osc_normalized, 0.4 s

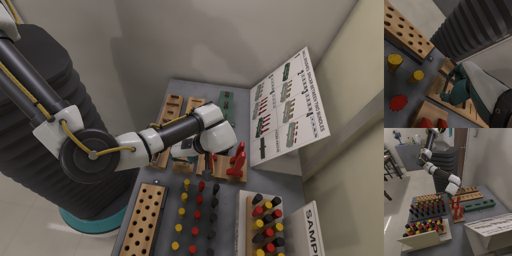R 245 -461 41, 11 8 -99, -58 82 0, 24, tips 15 20 124, 16 74 126, 7 43 69, -10 40 61, -20 39 55. Base. Camera 14 -706 704, 43 39 -81, 70 -71 3

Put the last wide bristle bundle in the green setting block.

[0.030, 0.013, 0.278, 0.000, -0.012, -0.085, 0.81, 0.000, 0.000, 0.000, 0.000, 0.000, 0.000, 0.000, 0.001, -0.029, 0.001, 0.005, -0.016, -0.007, 0.007, -0.017, 0.000, 0.000, 0.000]
